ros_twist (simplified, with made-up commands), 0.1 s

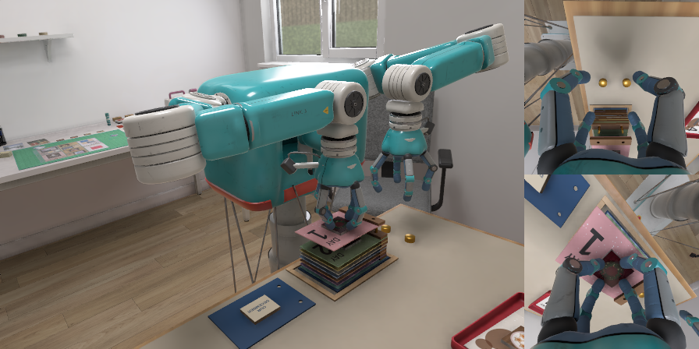R 351 -176 970, 1 -1 -100, -1 100 -1, 34, tips 0 -22 122, 25 0 123, 0 25 122, -24 0 123. L 351 17 974, 1 0 -100, 70 71 1, 79, tips 0 46 124, 46 0 123, 0 -47 123, -47 0 123. Base. Camera 780 -653 1308, -76 55 -36, 61 79 -8

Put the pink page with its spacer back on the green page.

right_twist: {linear: {x: 0.001, y: 0.049, z: -0.022}, angular: {x: 0.00, y: 0.00, z: 0.00}}
right_gripper: {position: 0.019}
right_thumb: {thumb_x: 0.000, thumb_y: 0.000, thumb_z: 0.000}
right_index: {index_x: 0.000, index_y: 0.000, index_z: 0.000}
right_middle: {middle_x: 0.000, middle_y: 0.000, middle_z: 0.000}
right_ring: {ring_x: 0.000, ring_y: 0.000, ring_z: 0.000}
left_twist: {linear: {x: 0.000, y: 0.000, z: 0.000}, angular: {x: 0.00, y: 0.00, z: 0.00}}
left_gripper: {position: 0.080}
left_thumb: {thumb_x: 0.000, thumb_y: 0.000, thumb_z: 0.000}
left_index: {index_x: 0.000, index_y: 0.000, index_z: 0.000}
left_middle: {middle_x: 0.000, middle_y: 0.000, middle_z: 0.000}
left_ring: {ring_x: 0.000, ring_y: 0.000, ring_z: 0.000}
cmd_vel: {linear: {x: 0.000, y: 0.000}, angular: {z: 0.00}}
